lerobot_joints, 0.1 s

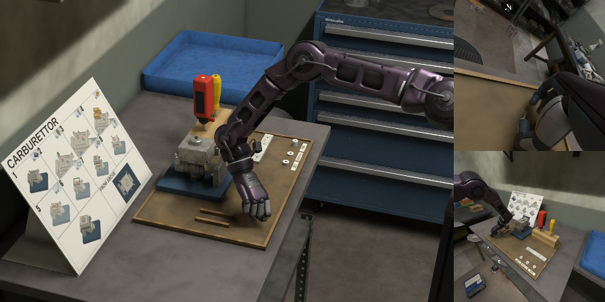R joints 39 102 -109 70 1 61 31, 148 -546 920, 5 -3 -100, 51 86 0, 15, tips 14 20 91, 14 59 92, 6 37 62, -9 34 55, -18 33 50. Torso joints 765. Base. Camera 1508 -36 2002, -78 -34 -53, -40 92 1
{"j1.pos": 39.3, "j2.pos": 102.1, "j3.pos": -109.2, "j4.pos": 70.4, "j5.pos": 0.6, "j6.pos": 60.8, "j7.pos": 30.8, "grip.pos": 19, "thumb_x.pos": 13.9, "thumb_y.pos": 20.1, "thumb_z.pos": 90.9, "index_x.pos": 13.9, "index_y.pos": 58.7, "index_z.pos": 92.2, "middle_x.pos": 5.6, "middle_y.pos": 36.6, "middle_z.pos": 62.2, "ring_x.pos": -8.6, "ring_y.pos": 33.8, "ring_z.pos": 55.4, "little_x.pos": -18.1, "little_y.pos": 32.5, "little_z.pos": 49.8, "t1.pos": 764.6, "forward.pos": 0.0, "left.pos": 0.0, "turn_left.pos": 0.0}

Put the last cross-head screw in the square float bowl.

{"j1.pos": 39.2, "j2.pos": 102.2, "j3.pos": -110.0, "j4.pos": 69.7, "j5.pos": 3.9, "j6.pos": 61.8, "j7.pos": 33.7, "grip.pos": 19, "thumb_x.pos": 14.0, "thumb_y.pos": 20.2, "thumb_z.pos": 90.9, "index_x.pos": 14.1, "index_y.pos": 57.9, "index_z.pos": 91.7, "middle_x.pos": 5.6, "middle_y.pos": 36.6, "middle_z.pos": 62.3, "ring_x.pos": -8.6, "ring_y.pos": 33.8, "ring_z.pos": 55.4, "little_x.pos": -17.8, "little_y.pos": 32.4, "little_z.pos": 49.7, "t1.pos": 764.5, "forward.pos": 0.0, "left.pos": 0.0, "turn_left.pos": 0.0}
